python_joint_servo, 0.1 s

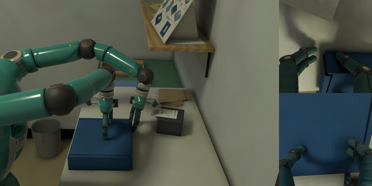R joints 119 31 -87 83 106 -82 -16, 475 43 76, 0 1 -100, -1 100 1, 96, tips 0 -57 146, 12 58 147, -12 56 147. L joints 115 42 -109 56 -49 80 -57, 584 152 28, -19 -11 -98, 10 -99 9, 44, tips 0 33 145, 12 -27 147, -12 -28 146. Torso joints 449. Base. Camera 595 -1054 765, 1 90 -43, 100 1 4
right.servo_j([2.073, 0.548, -1.512, 1.450, 1.855, -1.426, -0.271])
right.gripper.move(0.096)
right.move_thumb(0.000, -0.057, 0.146)
right.move_index(0.012, 0.058, 0.147)
right.move_middle(-0.012, 0.056, 0.147)
left.servo_j([2.004, 0.734, -1.897, 0.980, -0.857, 1.400, -0.993])
left.gripper.move(0.044)
left.move_thumb(0.000, 0.033, 0.145)
left.move_index(0.012, -0.027, 0.147)
left.move_middle(-0.012, -0.028, 0.146)
torso.move(0.449)
base.move(0.000, 0.000, 0.000)

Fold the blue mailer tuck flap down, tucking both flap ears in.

right.servo_j([2.066, 0.544, -1.520, 1.451, 1.846, -1.419, -0.268])
right.gripper.move(0.080)
right.move_thumb(0.000, -0.052, 0.147)
right.move_index(0.012, 0.054, 0.148)
right.move_middle(-0.012, 0.053, 0.148)
left.servo_j([2.010, 0.719, -1.906, 0.982, -0.866, 1.420, -0.996])
left.gripper.move(0.043)
left.move_thumb(0.000, 0.032, 0.146)
left.move_index(0.012, -0.028, 0.147)
left.move_middle(-0.012, -0.027, 0.146)
